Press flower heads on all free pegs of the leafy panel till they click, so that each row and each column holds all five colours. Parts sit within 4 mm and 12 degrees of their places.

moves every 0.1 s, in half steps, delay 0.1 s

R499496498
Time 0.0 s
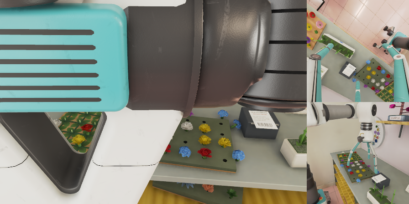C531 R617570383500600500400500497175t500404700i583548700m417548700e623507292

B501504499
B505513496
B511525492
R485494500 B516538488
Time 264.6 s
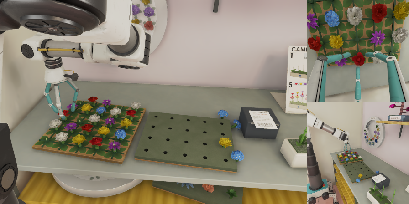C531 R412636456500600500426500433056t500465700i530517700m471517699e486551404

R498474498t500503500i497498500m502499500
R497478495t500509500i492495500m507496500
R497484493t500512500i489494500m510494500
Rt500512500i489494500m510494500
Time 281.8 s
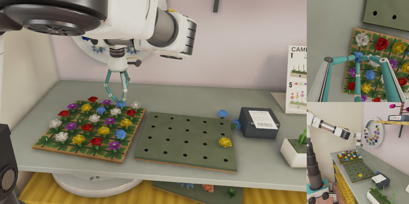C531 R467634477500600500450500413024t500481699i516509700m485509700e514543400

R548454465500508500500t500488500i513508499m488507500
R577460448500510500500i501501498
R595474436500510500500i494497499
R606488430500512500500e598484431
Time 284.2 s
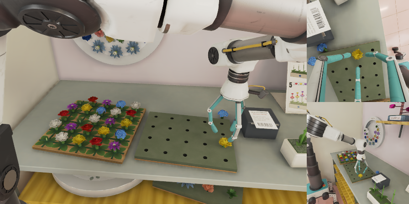C531 R565630415499600500420500440055t500467699i530517700m471517700e570517332

R498502498
hold
hold
hold
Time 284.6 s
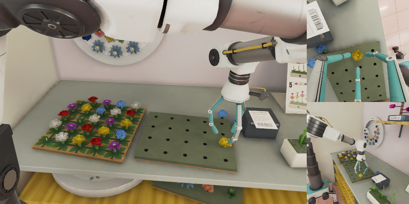C531 R566631415499600500419500441055t500467699i530517700m471517700e570518332

hold
R496496497500502500500
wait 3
R500508500
R502520502
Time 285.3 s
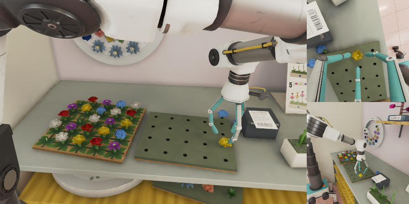C531 R565631415499600500419500441055t500467699i530517700m471517700e570518332

R502532502e495514517
R500538500e495516517
R498540500e495516519
R496542497t500503500i497498500m503498500
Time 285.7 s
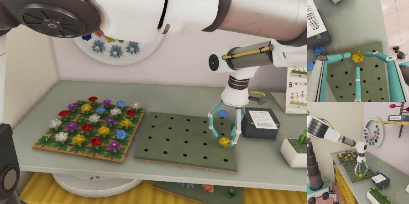C531 R566636416499600500419499441055t500467699i530517700m471517700e569519334

R498530500t500502499i497498499m502499499
R498520498m502499499
R498508498t500500501m501500500
Rt500501500i499499500m502499500
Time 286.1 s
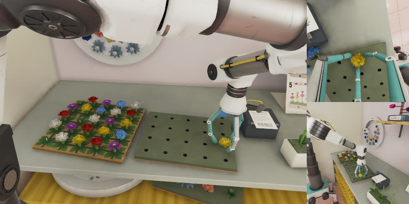C531 R566642416499600500419499441049t500469699i527515699m473515699e568522336

Rt500501500
Rt500502500m501499500
Rt500501500i499500500m501499500
Ri499500500
Rt500503500i497499500m502499500
Rt500501500i499499500m501500500
Rm501500500
Rt500501500i499499500m501499500
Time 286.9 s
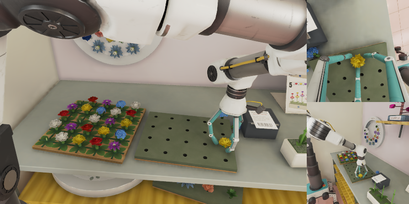C531 R566643415499600500419500441042t500473699i524513699m477513699e568522336

Rt500501500
Rt500503500i498499500m502499500
Rt500501500
hold
Rt500501500i499500500m501499500
Rt500501500
hold
Ri499499500m501500500
hold
Rm501500500
Ri501500501m499500501
R496496499
R496490499
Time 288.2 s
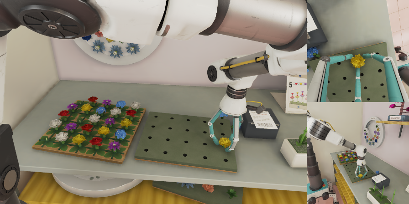C531 R566643415499600500419500441037t500475699i521512699m479512699e568522336

R498478500
R498456498
R496434499
R483408505500498500500
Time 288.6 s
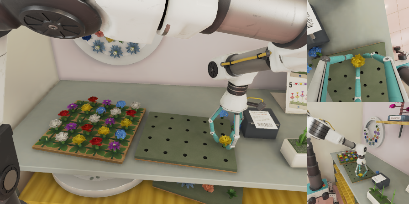C531 R566638416499600500419500441037t500475699i522512700m478512700e569521335

R465396515500496500500
R432408530
R406432542498496500500
R386462553498496500500
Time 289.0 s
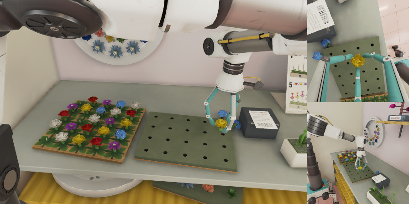C531 R559622419500600501420500440037t500475699i522512700m478512700e570516333

R379484558498494500500
R377494557
R377496557500496500500e471536578
R377498557502496500500e467534580
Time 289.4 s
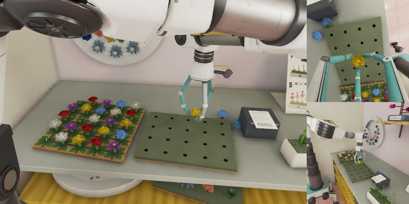C531 R538619429500600499422499438037t500475699i522512700m478512700e567522344

R377498557502496500500e463534581
R378498555500496500500e456534584
R378496555500496500500e450536583
R377496557500496500500e444534584
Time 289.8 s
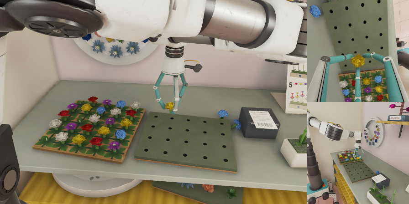C531 R516619440500600500423500436037t500475699i522512700m478512700e560528359

R375498557500496500500e438532583
R377498557500496500500
R377496557502494500500
R378498555
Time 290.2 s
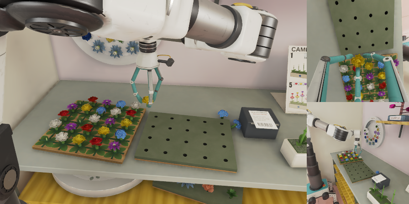C531 R494619451500600499425499434037t500475699i522512700m478512700e549534375

R378496555502496500500
R378498555500496500500
R377498557500496500500
R377498557500496500500
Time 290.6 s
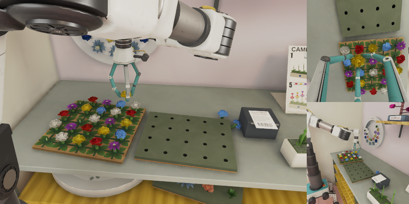C531 R473619461500600499427499432037t500475699i522512700m478512700e533538389

R377496557502496500500
R377496557502494500500e389496559
R378496555e384492556
R377496557502496500500e374488551
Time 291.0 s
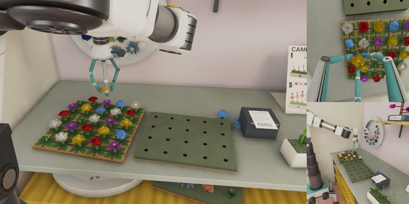C531 R451619472500600499429499429037t500475699i522512700m478512700e513540402

R380498556502496500500
R386496553502496500500
R397496546502496500500
R417498537502496498500
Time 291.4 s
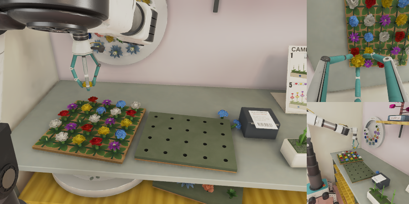C531 R430619482499600499431499428037t500475699i522512700m478512700e490537410

R439496527502496498500
R461496516502496500500
R478498509502496500500
R489498502
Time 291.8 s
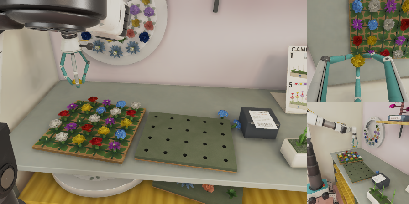C531 R419619487500600499433499426037t500475699i522512700m478512700e471534412

hold
R498498498
hold
hold
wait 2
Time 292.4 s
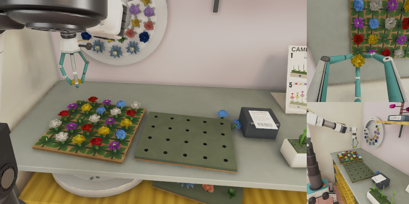C531 R419619488500600500433500426037t500475699i522512700m478512700e471534412

R498496498
Re499502504
Re505508505
R499496496e509518508
Re509522508
R496496497e507522507
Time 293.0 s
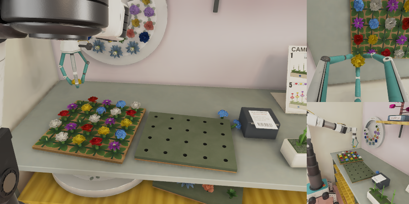C531 R419619488500600500433500426037t500475699i522512700m478512700e472536413

Re505520507
R498498498
hold
hold
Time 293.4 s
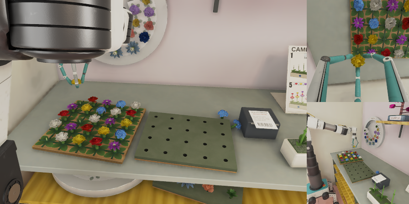C531 R419619488500600500433500426037t500475699i522512700m478512700e474540414

hold
hold
R498518498
R496538497
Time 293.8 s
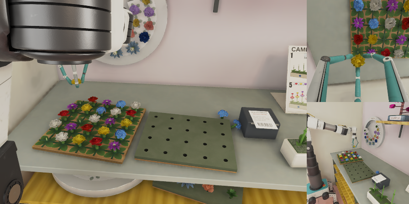C531 R419619488500600500433500426037t500475699i522512700m478512700e474540414

R497562495
R496574497
R497574495
R496564497
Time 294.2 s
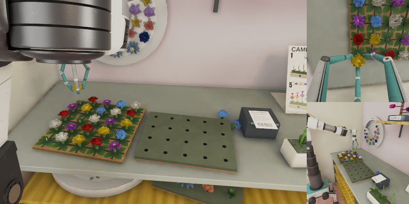C531 R419629487500600499433499426037t500475699i522512700m478512700e471544412

R498546498
R498528498
hold
hold
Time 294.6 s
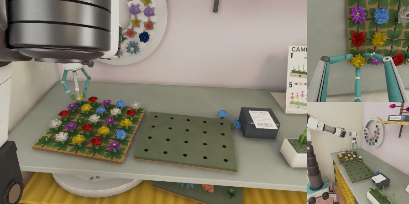C531 R418638488500600500433499426037t500475699i522512700m478512700e467548411

hold
R499498496
hold
hold
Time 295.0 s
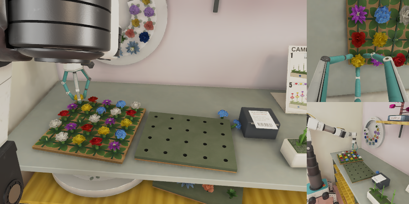C531 R418639488500600500433500426037t500475699i522512700m478512700e467548411

hold
R498500498t500494501i505503500m495503500
R498502498t500490501i508505500m492505500
R498502498t500492500
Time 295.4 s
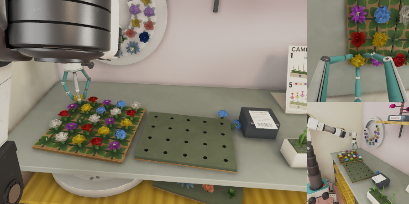C531 R418639487500600500433500426039t500474699i523513700m477513700e467548411

hold
hold
R498494498
R498492498
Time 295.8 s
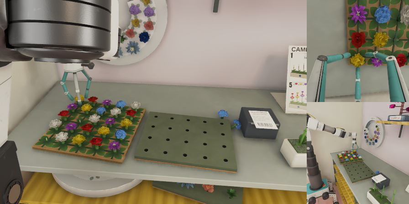C531 R418640487500600500433500426056t500466699i530517700m470517700e466548410

R498490498
R499484496
R499476496
R500468498
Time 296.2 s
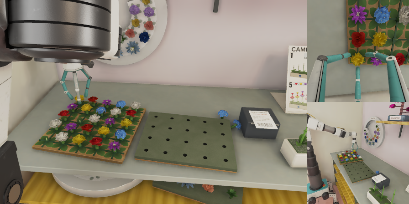C531 R418638487500600500433500426056t500466699i530517700m470517700e467548411

R500466498t500503500i497498499m503498499
R498472498t500508500i492496499m508495499
R499482496t500512500i489494500m511494500
Rt500512500i490495500m510494500
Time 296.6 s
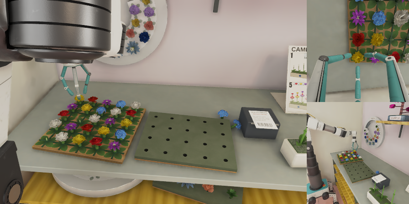C531 R418633487500600500433500426044t500472699i525514699m476514699e470546412

R500494498t500512500i490494500m510494500
Rt500503499i496498499m504498499
Rt500513496i483490494m517490494
Rt500504500i498499500m503499500
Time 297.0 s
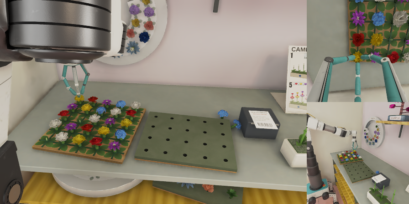C531 R419632487500600500433500426015t500485698i512507698m489506698e470546412

R498500498t500501502i499500502m501500502
R498504498t500500501i499499501m501499501
R498506498t500515494i481489492m519489492
R499510496t500500501i501500500m498501500
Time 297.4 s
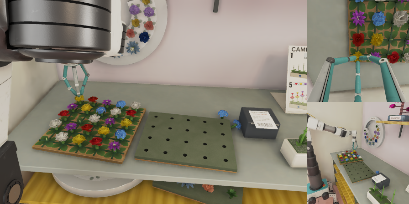C531 R419633488500600500433500426006t500489699i508505698m493504698e470546412

R498512498t500495502i506504503m493504503
R499514496i506504503m494504503
R499516496i507504504m495504503
Ri508504504m494504503
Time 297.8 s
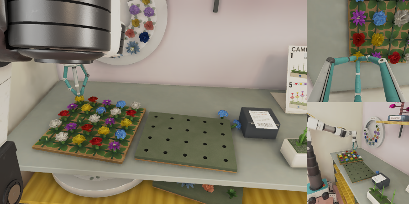C531 R419633488500600500433500426005t500488699i506503697m494503697e469546411

Ri509505504m493504503
Ri510506505m492505504
Ri511506505m491505504
Ri512507505m490506504
R499514494t500497500i515509506m486508505
R501502494t500492500i522513505m480511504
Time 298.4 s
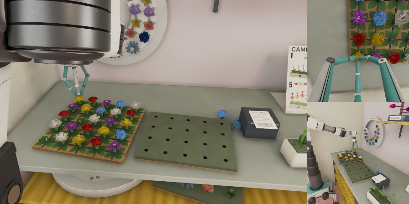C531 R419633488500600500433500425006t500488699i506504697m493504697e468546411

R507488493t500487500i530517505m473515504
R528472490500506500500t500486500i526514501m471517502
R555456488500512500500i504502498m491505499e582490505
R590460484500516500500i493496498m505497498
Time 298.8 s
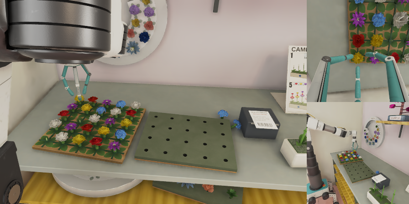C531 R420632487500600500433500426056t500474699i534520702m467519701e472546412

R612474482500516500500m510494499
R625488481500516500500i495497499
R627494480500516500500m503498500
R627496480498516500500
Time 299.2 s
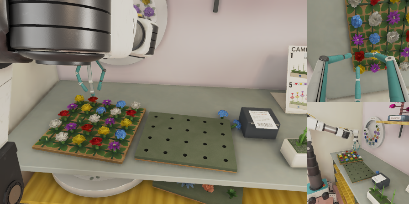C531 R442627485500600501425500434049t500470699i527516699m473515700e499547409

R627498480498516500500e596498469
R625498480498516500500e591494466
R627498480500516500500
R627498480500516500500
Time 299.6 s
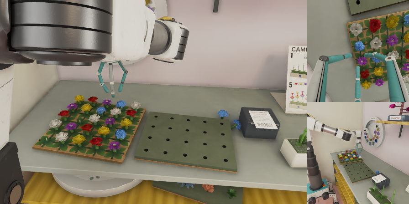C531 R462627482500600500419500441048t500470699i526515699m474515700e512547404

R627498480500516498500
R626496482500516498500
R625498482500516500500
R627498480498516500500
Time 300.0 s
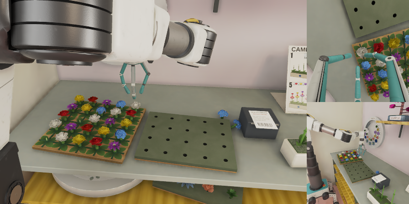C531 R485627478500600501414500449048t500470699i526515699m474515700e527546396

R627498480498516500500e557486459
R627496480500516498500e555480460
R626496482500516498500e549482459
R627496480500516500500
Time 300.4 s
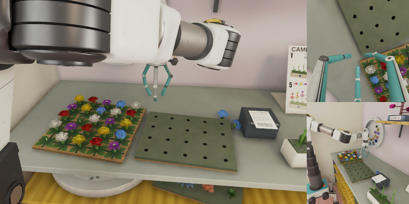C531 R508627475500600500409500458048t500470699i526515699m474515700e538544388

R627498480500516500500
R627498480500516500500
R625496482500516498500
R625496480500516498500
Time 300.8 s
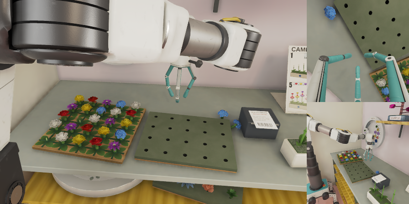C531 R532627472500600500405500467048t500470699i526515699m474515700e545542381

R627496480500516498500
R627498480500516500500
R625500481500516500500
R614510482500516500500
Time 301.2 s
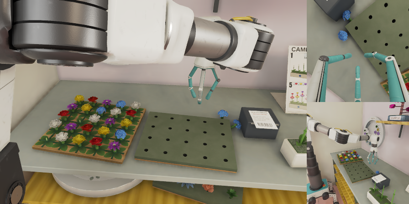C531 R555627469500600500403500477048t500470699i526515699m474515700e549540377

R602518484500516498500e487498518
R573528485500516498500
R546530491500516498500
R521524493500514498500
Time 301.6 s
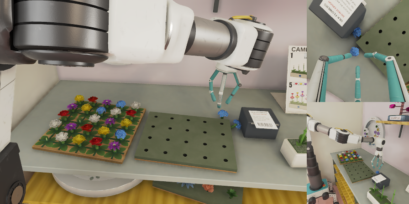C531 R574630466499600500401499487048t500470699i526515699m474515700e548540379

R507516497500510498500
R498506498500506498500
hold
hold
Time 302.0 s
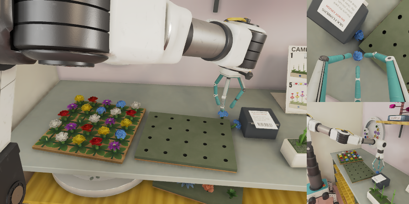C531 R577634466500600500400500494048t500470699i526515699m474515700e546541380

R497496495
hold
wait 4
R497494495
hold
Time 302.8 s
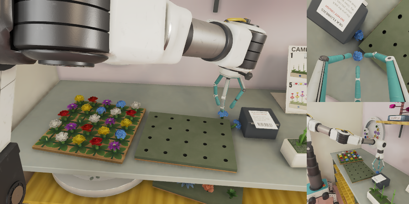C531 R577635466500600500400500494048t500470699i526515699m474515700e546541380

hold
hold
R494506499
R494516499
R494528499
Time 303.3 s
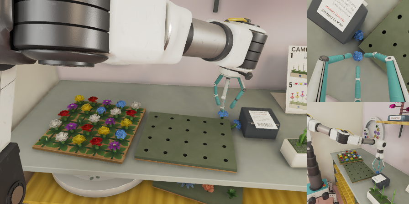C531 R577635466500600500400500494048t500470699i526515699m474515700e546541380

R496532499
R496532497
R497524495
R495514495
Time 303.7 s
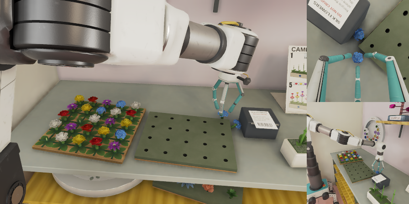C531 R577641466500600500400500494048t500470699i526515699m474515700e543544383

hold
hold
Rt500503500i498499500m503499500
Rt500502500m503498499
Ri498499500m503498499
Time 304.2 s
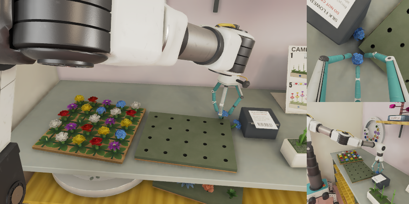C531 R577643466500600500400500494047t500471699i526515699m474515700e542545383

Rt500501500m501499500
Rt500502500i498499500m502499500
Ri499499500m501500500
Rt500502500i498499500m502499500
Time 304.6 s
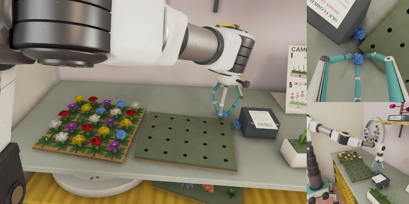C531 R577643466500600500400500494040t500474699i524514699m477513699e542545383

Ri498499500m502499500
hold
Rt500502500i498498500m502499500
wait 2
Rm502499499
hold
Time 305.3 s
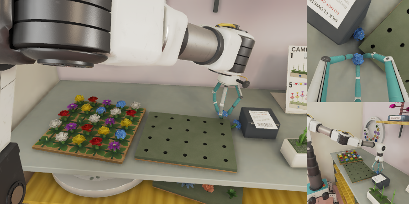C531 R577643466500600500400500494039t500475700i523513700m478512700e542545383

hold
R496484497i497499499
R496470497
R496444497
